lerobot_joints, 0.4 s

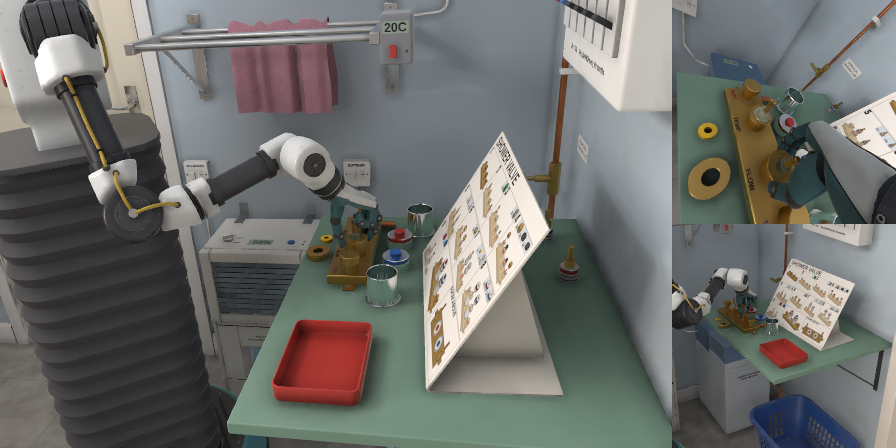R joints 3 26 104 29 -68 -3, 461 -343 61, 0 0 -100, 99 15 0, 42, tips 15 18 124, 24 75 125, 6 76 125, -10 40 62, -21 39 56. Torso joints 449. Base. Camera 28 -1309 592, 34 84 -43, 91 -41 -7
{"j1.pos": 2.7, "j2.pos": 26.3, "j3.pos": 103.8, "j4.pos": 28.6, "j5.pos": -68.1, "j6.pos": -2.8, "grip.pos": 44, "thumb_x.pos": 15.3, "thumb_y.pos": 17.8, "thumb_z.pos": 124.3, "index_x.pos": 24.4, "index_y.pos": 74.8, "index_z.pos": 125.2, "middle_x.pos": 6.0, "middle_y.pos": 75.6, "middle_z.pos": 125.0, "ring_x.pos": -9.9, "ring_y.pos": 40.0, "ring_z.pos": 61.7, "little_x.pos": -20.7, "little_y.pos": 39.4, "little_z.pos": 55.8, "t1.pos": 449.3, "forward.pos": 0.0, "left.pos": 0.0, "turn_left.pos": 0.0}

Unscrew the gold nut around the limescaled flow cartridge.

{"j1.pos": 12.3, "j2.pos": 33.4, "j3.pos": 92.0, "j4.pos": 61.0, "j5.pos": -79.3, "j6.pos": -48.6, "grip.pos": 29, "thumb_x.pos": 18.3, "thumb_y.pos": 51.7, "thumb_z.pos": 114.2, "index_x.pos": 22.2, "index_y.pos": 56.4, "index_z.pos": 120.4, "middle_x.pos": 6.1, "middle_y.pos": 57.5, "middle_z.pos": 120.0, "ring_x.pos": -9.9, "ring_y.pos": 40.4, "ring_z.pos": 58.5, "little_x.pos": -21.1, "little_y.pos": 40.4, "little_z.pos": 52.9, "t1.pos": 449.3, "forward.pos": 0.0, "left.pos": 0.0, "turn_left.pos": 0.0}
